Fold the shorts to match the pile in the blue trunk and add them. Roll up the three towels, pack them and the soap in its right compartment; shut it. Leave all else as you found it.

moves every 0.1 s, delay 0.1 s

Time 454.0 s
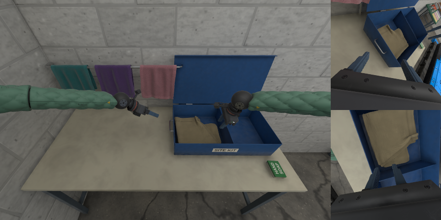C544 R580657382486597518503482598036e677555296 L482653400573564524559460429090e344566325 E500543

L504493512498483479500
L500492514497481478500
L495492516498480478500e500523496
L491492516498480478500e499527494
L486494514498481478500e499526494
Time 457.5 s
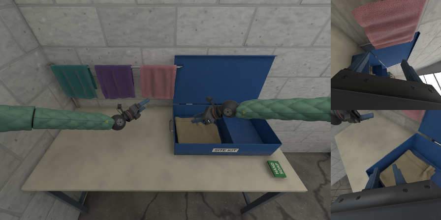C544 R539654391429563532547509588036e671563307 L469648418565503576537411473090e341580319 E500543

R474482518496518527500e488521513
R480482520496519527500e488523512
R487485520495519526500e488524511
R493486519495519525500e489522510
R498488518496518523500e489519510
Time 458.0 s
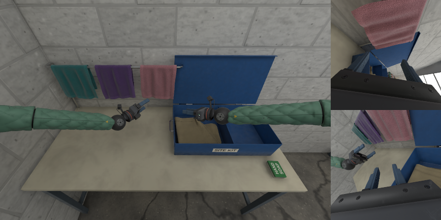C544 R528647402421530553561542567036e666569312 L469648418565503576537411473090e342580319 E500543

R501490516497517521500e488519510
R504492515498515519500e488517510
R506493513498514517500e490513509
R507496511498512514500e489514509
R507496509498511512500e491510508
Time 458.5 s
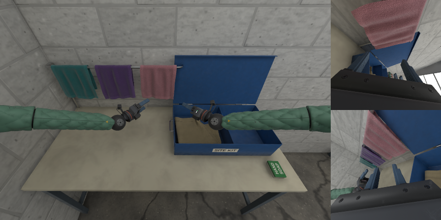C544 R530643411432506573557568546036e662577315 L469648418565503576537411473090e341580319 E500543

R507498506499508510500e492509507
R505498504500506507500e492507507
R504499502500504504500
R502498500500502502500
hold
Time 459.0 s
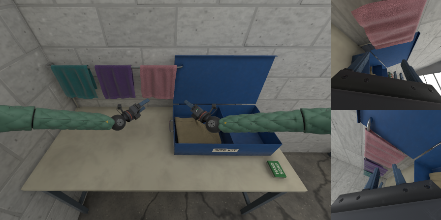C544 R533642415443498582551577538036e661580316 L469648418565503576537411473090e342580319 E500543

hold
hold
R498499500500501501509 L499498499500499500503
R491499505501505505500 L496499502500496496500
R484499509501508509518 L492499506501493492500
R479499511501510512500 L490501508502492491500
